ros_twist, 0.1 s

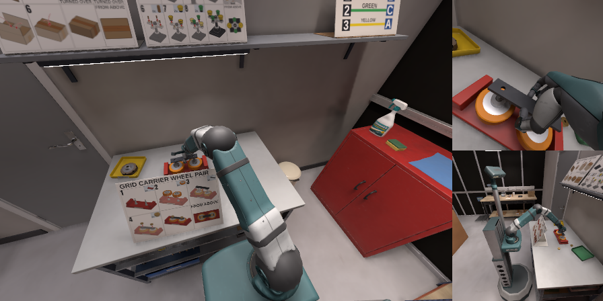R 711 223 96, 0 24 -97, 100 -2 0, 16, tips 17 25 107, 18 67 108, 7 45 63. Base. Camera 19 150 792, 69 -20 -69, -28 -96 0

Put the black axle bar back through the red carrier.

twist: {linear: {x: -0.002, y: -0.008, z: -0.021}, angular: {x: 0.09, y: -0.03, z: -0.09}}
gripper: {position: 0.001}
thumb: {thumb_x: 0.000, thumb_y: 0.000, thumb_z: 0.000}
index: {index_x: 0.000, index_y: 0.000, index_z: 0.000}
middle: {middle_x: 0.000, middle_y: 0.000, middle_z: 0.000}
cmd_vel: {linear: {x: 0.000, y: 0.000}, angular: {z: 0.00}}
